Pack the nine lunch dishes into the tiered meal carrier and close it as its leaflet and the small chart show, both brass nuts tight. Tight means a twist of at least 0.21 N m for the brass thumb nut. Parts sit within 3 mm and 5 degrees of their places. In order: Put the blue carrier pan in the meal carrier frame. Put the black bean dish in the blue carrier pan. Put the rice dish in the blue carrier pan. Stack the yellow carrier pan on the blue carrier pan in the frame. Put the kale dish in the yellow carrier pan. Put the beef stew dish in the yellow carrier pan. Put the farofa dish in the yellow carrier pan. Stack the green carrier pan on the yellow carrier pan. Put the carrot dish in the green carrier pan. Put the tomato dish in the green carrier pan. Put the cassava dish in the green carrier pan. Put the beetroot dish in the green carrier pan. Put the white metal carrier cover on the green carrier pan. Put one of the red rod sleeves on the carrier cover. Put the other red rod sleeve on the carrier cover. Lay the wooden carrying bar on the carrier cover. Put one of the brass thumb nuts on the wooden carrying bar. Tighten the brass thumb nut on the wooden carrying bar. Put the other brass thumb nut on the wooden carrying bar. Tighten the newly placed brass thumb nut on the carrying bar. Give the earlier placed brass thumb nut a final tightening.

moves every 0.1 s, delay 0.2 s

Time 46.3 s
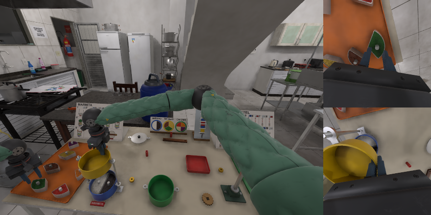C528 R428633363500600500510500600005e554558376 L338665348500600500434500425032e312568230

R500499500
R499499497
R500500497
R502502499
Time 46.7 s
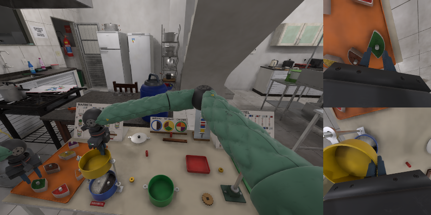C528 R428634363500600500510500600005e553559376 L338665348500600500434500425032e311568230

hold
hold
hold
hold
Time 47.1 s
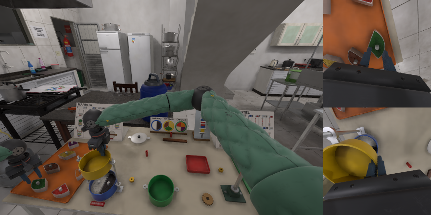C528 R428635363500600500510500600005e553559376 L338665348500600500434500425032e312568230

R502504499 L502503499
R501513499 L502509499
R501525499 L501515499
R501534499 L500517499
R501539499 L501511499
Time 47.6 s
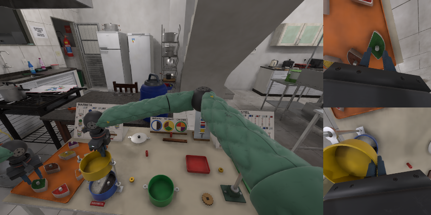C528 R428639363500600500510500600005e553563376 L338668348500600500434500425032e312569232

R502540499 L501505499
R502534499 L501501499
R501524499
R501516498
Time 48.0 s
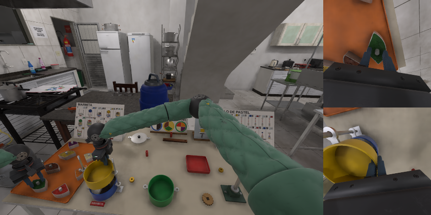C528 R429655363500600500510500600005e552571375 L338673348500600500434500425032e312570232

R501507499 L501498499500500500468
R501501499
hold
hold
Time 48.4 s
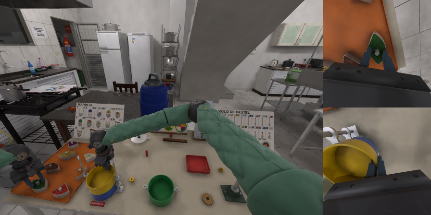C528 R429664363500600500510500600005e551576375 L338674348500600500434500425032e312570232

R501499499
hold
hold
R501499499500500500517
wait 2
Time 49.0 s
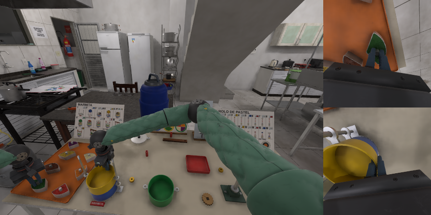C528 R429664363500600500510500600005e551576375 L338674348500600500434500425012e312570233

hold
R501495499e496498500 L501494499
R501489499 L501487499e501499506
R501478499 L502475499e500494502
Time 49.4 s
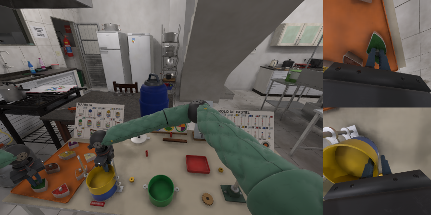C528 R429664363500600500510500600022e551576375 L338673348500600500434500425012e312570232

R501465499 L502460499e500491501
R506458499500500500506 L504448499e499491497
R512452499 L507438499e500489497
R526460498 L514438498500499500500e501488500
